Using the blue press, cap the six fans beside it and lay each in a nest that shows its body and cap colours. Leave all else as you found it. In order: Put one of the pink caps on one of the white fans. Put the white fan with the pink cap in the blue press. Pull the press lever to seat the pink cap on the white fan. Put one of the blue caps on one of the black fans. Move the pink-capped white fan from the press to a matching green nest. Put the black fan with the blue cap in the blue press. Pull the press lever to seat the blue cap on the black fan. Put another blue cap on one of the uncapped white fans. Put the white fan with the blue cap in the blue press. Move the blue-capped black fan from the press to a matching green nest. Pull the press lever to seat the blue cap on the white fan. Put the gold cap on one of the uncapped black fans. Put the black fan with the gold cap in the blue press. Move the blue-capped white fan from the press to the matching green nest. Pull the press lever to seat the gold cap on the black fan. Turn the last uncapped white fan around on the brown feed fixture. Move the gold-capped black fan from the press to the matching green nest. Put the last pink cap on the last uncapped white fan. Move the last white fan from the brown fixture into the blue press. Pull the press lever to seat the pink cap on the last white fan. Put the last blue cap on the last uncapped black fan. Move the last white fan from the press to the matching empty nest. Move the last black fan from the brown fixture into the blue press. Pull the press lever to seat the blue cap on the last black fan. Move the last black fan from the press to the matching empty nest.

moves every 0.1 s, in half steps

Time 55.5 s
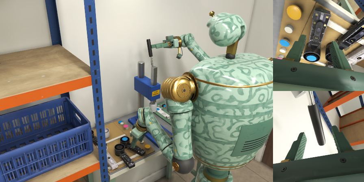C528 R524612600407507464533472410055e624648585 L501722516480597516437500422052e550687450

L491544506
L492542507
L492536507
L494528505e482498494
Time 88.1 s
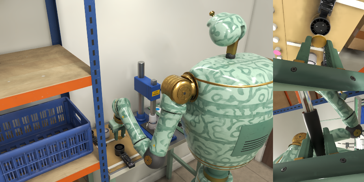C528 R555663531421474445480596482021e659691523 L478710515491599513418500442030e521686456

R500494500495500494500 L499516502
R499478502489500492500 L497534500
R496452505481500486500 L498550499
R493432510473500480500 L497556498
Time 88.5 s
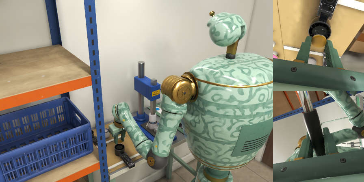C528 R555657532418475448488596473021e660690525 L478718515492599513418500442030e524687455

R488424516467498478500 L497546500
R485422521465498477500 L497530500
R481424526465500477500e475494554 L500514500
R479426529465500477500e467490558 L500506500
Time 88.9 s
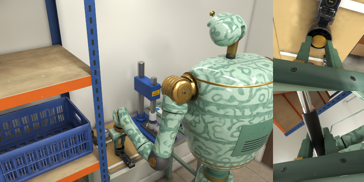C528 R552641536415477453503587451021e657689535 L478724515491599513418500442030e526687454

R475428534467500478500e463486564
R472430539467500478500e458478571 L498500499500500500510
R469434542465500477500e455474571 L500500500500500500504
R467440545465500477500e455468569
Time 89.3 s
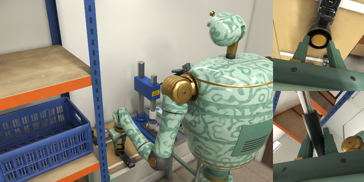C528 R546627545411481458517572432021e648685550 L478724515491599513418500442033e526687454

R465444548465500477500e455464569
R464448553465500477500e456458564
R460454558467500478500
R457458558467500478500 L498498499500500500508
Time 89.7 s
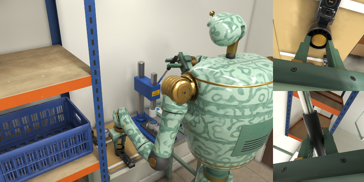C528 R538617556409487462527550418021e639676564 L478724515491599513418500442034e526687454

R456464560465502477500 L500484500
R455470561465502477500 L501468496500500500513
R454476563465502477500e465450541 L516466472505502504500
R454480566468500476500e464450536 L536476444508504506500
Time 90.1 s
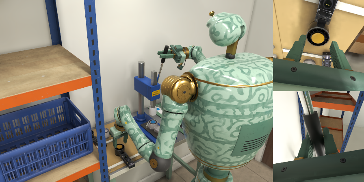C528 R529611569407494464533524409021e632665575 L480718511490598515418500443052e527687451

R454486566468500476500 L549492427508506506500
R453490565467502478500 L550504422508506506500
R452496566467502478500 L540506435506504505500
R453502565469502478500 L526504457505502504500
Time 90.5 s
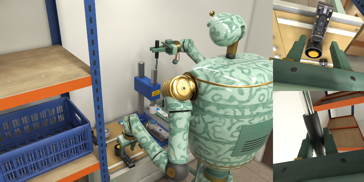C528 R519610583407501464536495407021e625654581 L489718497486597521416500446052e542681434

R455506561471502479500 L513504479e530490482
R460508555474502481500 L505502494e514498498
R469508542479502485500 Le502500501
R480504527487502491534
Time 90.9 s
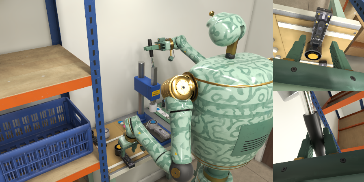C528 R511613594407507464533474409021e619645583 L490719495486597521416500446052e546680431

R491500513494502495500
hold
hold
R503498500
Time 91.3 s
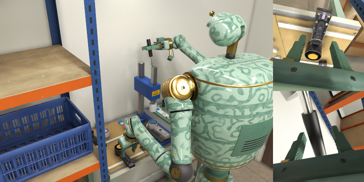C528 R511613594407508464532472410055e618643584 L490719495486597521416500446052e545680431

R515498506
R533498512
R560502517498502499500
R578512515499504494500
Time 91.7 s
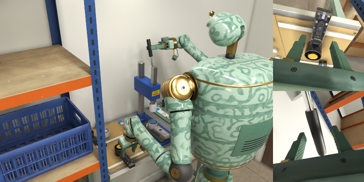C528 R520613597407508466531471409055e623645585 L490719495486597522416500446052e545680431

R574538497499510484500
R558562475496516475500
R547578460495520469500
R544582453495522469500e568528495
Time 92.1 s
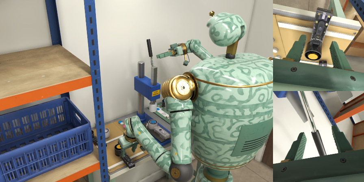C528 R532627592406525477513465407055e640651587 L490719495486597522416500446052e545680431

R544584453497522470500e559526491
R544586453498520469500e552520493
R544586453496520468500e545514493
R544584453496522468500e536514492
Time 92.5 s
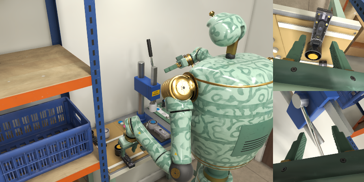C528 R542645582411545492490463408055e652656585 L490719495486597521416500446052e545680431

R543584455496522468500e527514490
R540584455495522469500
R532582456495522469500
R524584458496522468497
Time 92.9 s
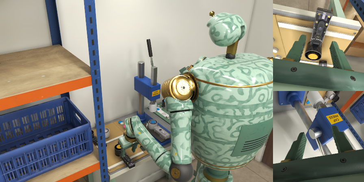C528 R550662573423564504467466412055e656660583 L490719495486597521416500446052e545680432

R515584459496520468500
R508582459495522469500
R501582461496522468500e449524478
R493582462496522468500
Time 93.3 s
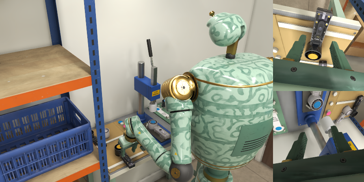C528 R551680564441580513446474420052e648664579 L490719495486597521416500446052e545680432

R486584462496522468500
R477584463497522470500
R469582465497522470500
R464582464495522469500
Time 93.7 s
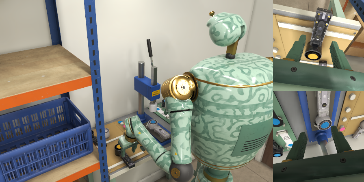C528 R545698557463591519429486431052e633668572 L490719495486597521416500446052e545680432

R462580464495522469500
R462574467496520472500
R470556473498516479500
R480536483499510487500
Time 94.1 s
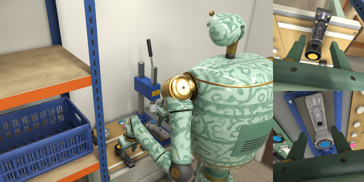C528 R538712550483596522419499441052e617669561 L490719495486597521416500446052e545680432

R491516491499504494500
hold
hold
R502500501
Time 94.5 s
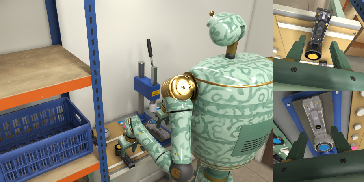C528 R537713550485597521418500442052e615669559 L490719495486597521416500446052e545680432

R500502500 L500502500
R499508502 L499512502
R499520504 L498524506
R498538506 L496536509
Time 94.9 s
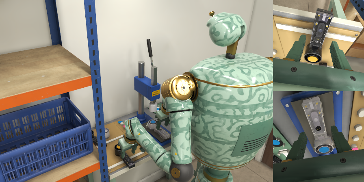C528 R537716550485597521419500442052e615669559 L490721496486597521416500446052e546680432

R497550508 L493544512
R496548509 L493542510
R497540508 L494536508
R498530506 L495530506
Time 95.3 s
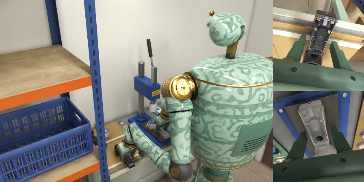C528 R536726552485597521419500442052e615671558 L489731498486597521416500446052e546681434

R498520503 L498524506
R499510502 L499512504
hold
hold
R500500500500500500478 L500500500500500500478
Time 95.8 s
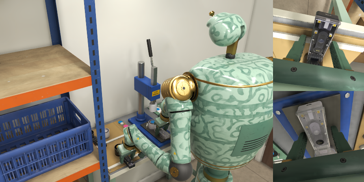C528 R536728553485597521419500442052e615671557 L488734499486597521416500446052e545682435

R500500500
hold
hold
R501496498 L501496498
R504484495500500500494 L501482498500500500494e503502502
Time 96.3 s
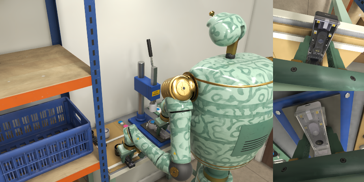C528 R536729553485597521419500442035e615671557 L488734499486597521416500446034e545682435

R508470496 L501462498e502502501
R528462513 L505434504e493502502
R548462535 L513416512
R563474556e562498548 L536442539500498500500
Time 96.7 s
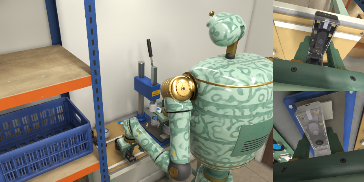C528 R542722555485597521419500442035e621671561 L489721500486597521416500446034e544682436

R570490571e571494552 L560480567
R574498579 L571500582503496500500
R571500582 L575504584503496500500
R565500584 L574504582
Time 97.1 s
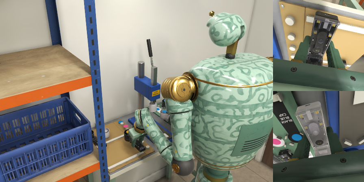C528 R556721571485597521419500442035e637670571 L503720516485597521417500444034e551687447

R552500588 L574504582501498498500e523512554
R525502595 L573506580e503510544
R495506598502502501500 L568506577501498498500e486510539
R467510595 L552504558501498498500e486506532
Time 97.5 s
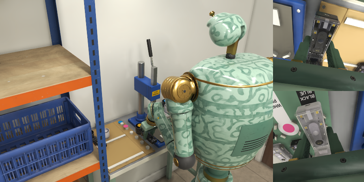C528 R563722591485597520418500442035e643666577 L519721533485597521418500443034e553689458

R449510589 L533502536501498498500e487504521
R441508583 L517500517e491502509
R442506576
R455504559
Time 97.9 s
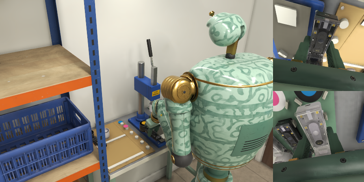C528 R552724609486597520418500442035e629660578 L523722538485597521419500442034e551690461

R470502538
R485500517
hold
R498498499
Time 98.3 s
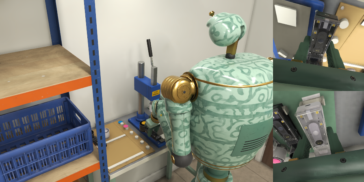C528 R548725614485597521418500442035e622657577 L523722538485597521419500442034e551690461

hold
R498500499 L502498501
R498504499 L510498507
R498510499 L524498518e497502510
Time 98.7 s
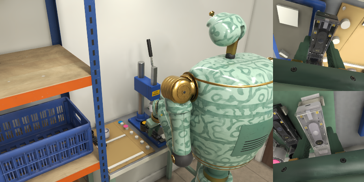C528 R547726614485597521418500442035e622657577 L524722539485597521419500442034e552690461

R501514498 L545498533e489504522
R501516498 L559500545e491504533
R500518500 L556506546e491504536
R500518500 L544512537e492502528
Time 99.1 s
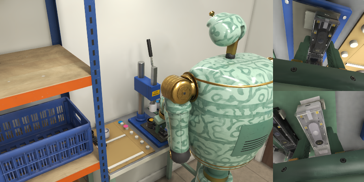C528 R548730614485597521418500442035e621658576 L535723548485597521419500442034e550691468

R501518498 L522522524e489502515
R500514497 L505526514e495500504
R500514500 L496522505
R500512500 L498512503
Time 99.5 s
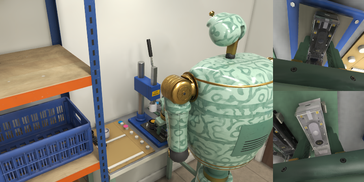C528 R548733615485596522418500443035e619659574 L537728551485597521418500442034e549691470

L499506502
R500502497500500500517 L500502500500500500517
hold
hold
